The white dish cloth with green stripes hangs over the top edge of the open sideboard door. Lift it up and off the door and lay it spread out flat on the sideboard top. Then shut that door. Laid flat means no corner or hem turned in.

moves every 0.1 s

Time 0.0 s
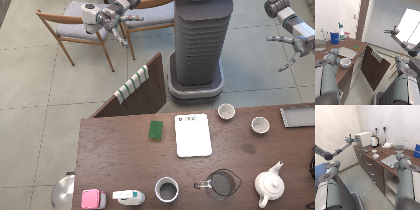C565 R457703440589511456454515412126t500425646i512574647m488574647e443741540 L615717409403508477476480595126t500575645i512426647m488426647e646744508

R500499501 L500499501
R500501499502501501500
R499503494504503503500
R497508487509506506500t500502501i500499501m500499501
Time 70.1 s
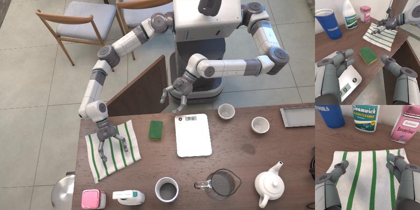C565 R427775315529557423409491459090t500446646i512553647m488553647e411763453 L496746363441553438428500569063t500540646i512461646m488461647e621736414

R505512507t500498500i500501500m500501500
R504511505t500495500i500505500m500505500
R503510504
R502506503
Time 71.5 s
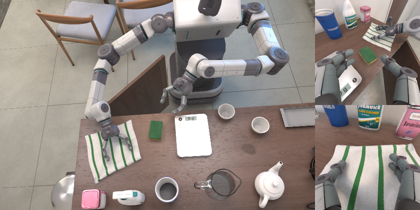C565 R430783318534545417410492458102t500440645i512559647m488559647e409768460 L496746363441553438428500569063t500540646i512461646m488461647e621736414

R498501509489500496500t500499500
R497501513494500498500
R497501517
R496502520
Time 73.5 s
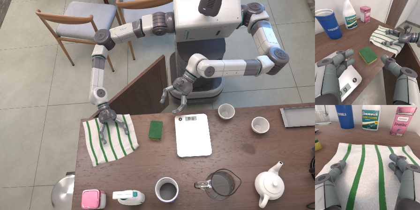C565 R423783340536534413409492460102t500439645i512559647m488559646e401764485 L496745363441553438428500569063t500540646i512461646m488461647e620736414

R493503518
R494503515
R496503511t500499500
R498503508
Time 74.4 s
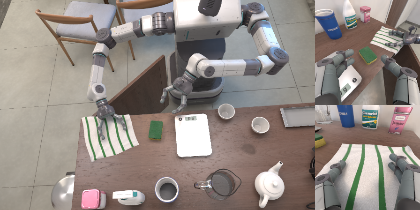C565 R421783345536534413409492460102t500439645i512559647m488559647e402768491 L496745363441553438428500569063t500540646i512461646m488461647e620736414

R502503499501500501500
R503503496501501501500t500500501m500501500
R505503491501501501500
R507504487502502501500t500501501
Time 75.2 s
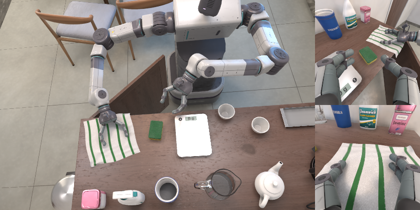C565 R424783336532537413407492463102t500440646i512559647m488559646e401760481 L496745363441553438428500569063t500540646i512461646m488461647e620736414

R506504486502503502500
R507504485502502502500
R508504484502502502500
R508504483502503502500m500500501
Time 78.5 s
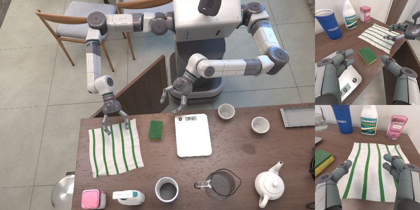C565 R430767344524542413405491470074t500454646i512546647m488545647e400735488 L496745363441553438428500569063t500540646i512461646m488461647e621736414

R498500492501500501500 L501499501
R495502482t500498500i500501500m500502500
R490503472501502501500
R487506464502503501500i500501500e511568457
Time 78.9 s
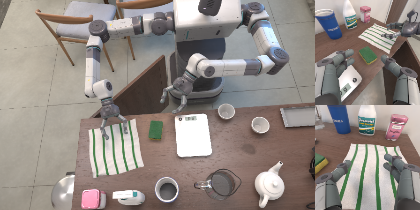C565 R428768338523543413405491470077t500452646i512546647m488546647e400748481 L496745363441553438428500569063t500540646i512461646m488461647e621736414

R486506460502503501500i500501500e519559450
R490504458502502501500t500499500i500502500m500502500e524542448
R489503457502503501500
R489503457502503502500t500498500i500502500
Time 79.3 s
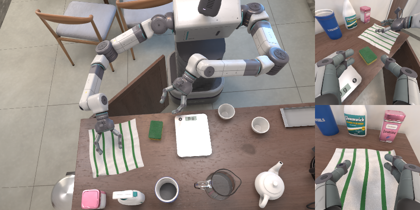C565 R421772318519547414404491474080t500451646i512548647m488548647e408766461 L496745363441553438428500569063t500540646i512461646m488461647e621736414

R489505457502503502500
R489505460501503502500m500501500
R490506464501502502500
R493508473
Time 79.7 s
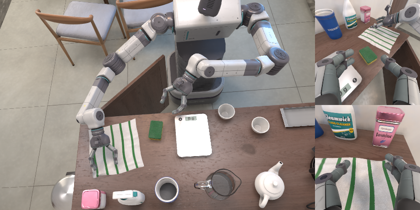C565 R416775301516550415403490476082t500450646i512549647m488549647e419768442 L496746363441553438428500569063t500540646i512461646m488461647e621736414

R496509483500502501500
R498511490
R500512494
R500510497
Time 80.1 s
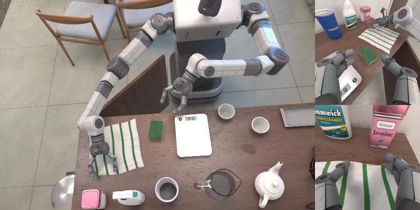C565 R414780295515550415403490477082t500450646i512549647m488549647e424768437 L496745363441553438428500569063t500540646i512461646m488461647e621736414

R501507498
R500502500t500497500i500503500m500503500
hold
R498501501t500494500i500505500m500505500
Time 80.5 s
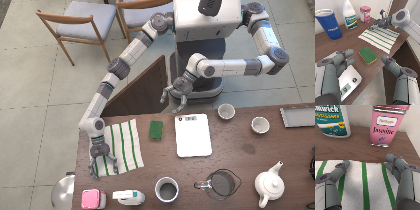C565 R414782294515550415403490478084t500449646i512550647m488550647e425768436 L496745363441553438428500569063t500540646i512461646m488461647e621736414

R498501500500500500500t500494500
R498501500t500492499i500504499m500504499
R499501500501499500500t500493499i500503500m500503500
R499501500501498500500t500492499i500503500m500504500
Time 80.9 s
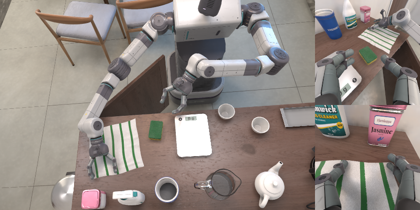C565 R413782294515550415403491478093t500444646i512555647m488554647e426768434 L496746363441553438428500569063t500540646i512461646m488461647e621736414

R500501500500497500500t500493499m500504500
R500497500500497501500m500504500
R500490501i500501500
R500480507t500500499i500499500m500501500
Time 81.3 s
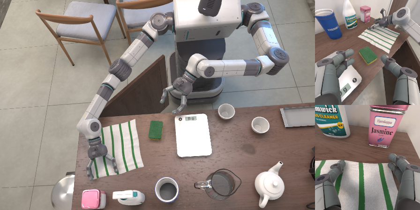C565 R412782293518550416404491474102t500438645i512557647m488558647e428767432 L496746363441553438428500569063t500540646i512461646m488461647e621736414

R499469518t500507501i500498500m500498500
R497466532t500515502i500493501m500492501
R496470545t500506501i500497500m500496500
R497478551i500496500m500496500
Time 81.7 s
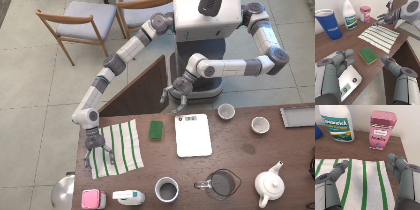C565 R412770304518550415404491474088t500448646i512553647m488553647e417765444 L496745363441553438428500569063t500540646i512461646m488461647e621736414

R497484551t500498499m500498499
R499490538t500501500
R500494520i500498500m500498500
Rt500509501i500492500m500493501
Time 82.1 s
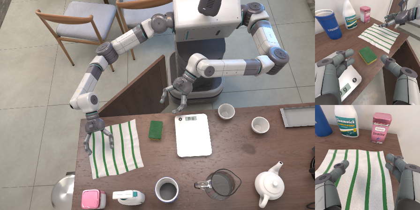C565 R411766320518550415404491474087t500447646i512551647m488551647e408763459 L496745363441553438428500569063t500540646i512461646m488461647e621736414

Rt500501500i500499500m500498500
Ri500502500m500502500
hold
hold
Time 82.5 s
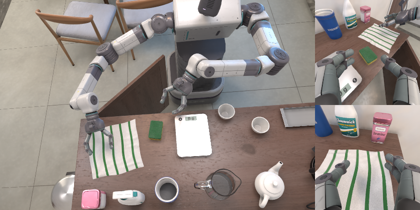C565 R411766319518550416404491474084t500449646i512550647m488550647e408763459 L496746363441553438428500569063t500540646i512461646m488461647e621736414

R499498502
hold
hold
R500498502
hold
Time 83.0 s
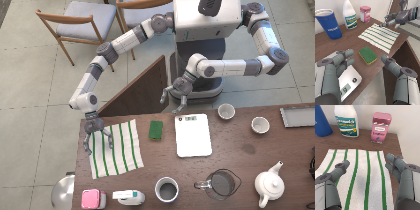C565 R411766320518550416404491474085t500448646i512551647m488551647e408763459 L496746363441553438428500569063t500540646i512461646m488461647e621736414

R501497501 L501497502
R501491502e504499495 L501492502e497498501
R501483503499500500500e505491496 L501484503e497490505
R500473504e507481498 L501476504499500500500e497480510
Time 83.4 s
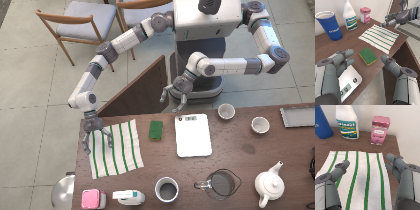C565 R411761320518550415404491474085t500448646i512551647m488551647e408761460 L496741363441552438428501569063t500540646i512461646m488461647e620733415

R501470504499500500500e509475497 L500471505e496474512
R502468503e510473495 L501469503e495472513
R501472501e510474494 L501472501500500500500e495474512
R501476500e510475495 L501476499e496476511
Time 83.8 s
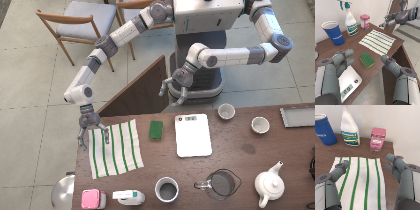C565 R411748321518549415404491474085t500448646i512551647m488551647e411749460 L496728364441552438428501569063t500540646i512461646m488461647e620721420

R501479500e509476496 L501480500e496478511
R501479501e509476497 L501479500e496478510
R501478502e509477496 L501479502e495480510
R501480501e510477496 L502480501e495480509
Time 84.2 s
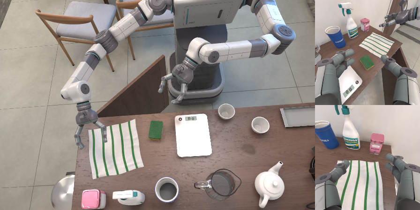C565 R411741320519549415404491474085t500448646i512551647m488551647e413739460 L496721364441552438428501569063t500540646i512461646m488461647e619710425

R501481501e510477496 L502481500e495480509
R502480500e510475496 L501480500e494480509
R501481501e510475496 L501481500e494481509
R501482501e511476495 L501483500501500500500e494481509
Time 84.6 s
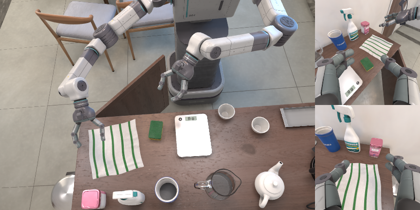C565 R411733320519549415404491474085t500448646i512551647m488551647e416728460 L496713363441552438428501569063t500540646i512461646m488461647e618701429

R501487500501500500500e512477495 L502486499e494482509
Re510482495 L501492500e495489506
R501500500 L501499500
L501502500
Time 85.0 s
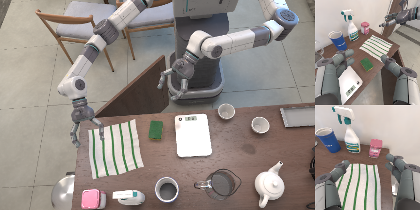C565 R411731320519550416404491474085t500448646i512551647m488551647e418721460 L496711363441553438428500569063t500540646i512461646m488461647e617696432

hold
hold
hold
R501495509499500497500m500499500
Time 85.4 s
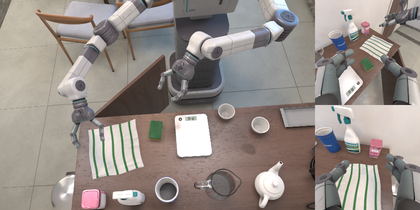C565 R411731319519550415404492474085t500448646i512551647m488551647e418722460 L496711363442553438428501569063t500540646i512461646m488461647e617696431

R501498516498499492500t500501500i500499500m500498500
R500501527497498485500t500504500
R499500537496496479500t500502500
R497498546496494478500t500503500i500498500m500498500
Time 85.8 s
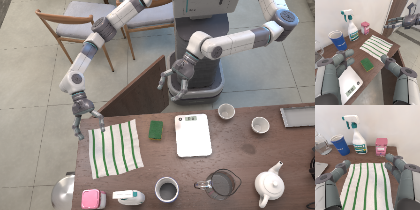C565 R411732329530542414405509471082t500451646i512550647m488550647e413727470 L496711363441553438428501569063t500540646i512461646m488461647e617696431

R497496552497493478500t500511500i500491500m500491500
R496494555500492481500t500503500i500496500m500496500
R495494558503490485500t500498500i500500499m500499500
R494494559504489490500t500504500i500495500m500495500e487497537
